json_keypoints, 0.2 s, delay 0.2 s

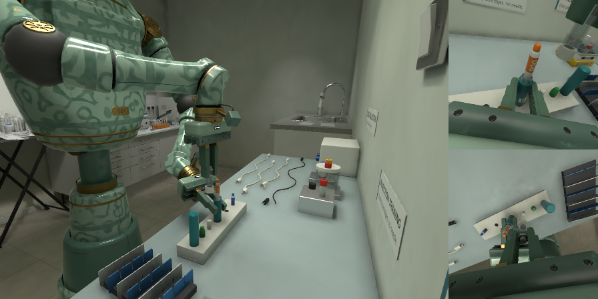R 464 -39 183, 0 0 -100, -21 -98 0, 16. L 466 5 70, 87 -36 -34, -39 -92 0, 20. Base. Camera 729 -513 365, -42 88 -23, 90 43 1
{"right": {"points": [463.9, -39.8, 303.0, 467.9, -21.5, 183.1, 460.4, -56.9, 182.9]}, "left": {"points": [361.8, 48.6, 111.2, 458.1, -13.5, 70.3, 473.7, 23.8, 70.5]}, "base": [0.0, 0.0, 0.000]}

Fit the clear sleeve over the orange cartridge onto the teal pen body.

{"right": {"points": [464.8, -20.1, 327.9, 455.0, -6.1, 208.0, 473.9, -33.3, 207.8]}, "left": {"points": [361.7, 48.7, 111.1, 458.9, -11.6, 70.2, 473.0, 22.3, 70.4]}, "base": [-0.1, 0.0, 0.000]}
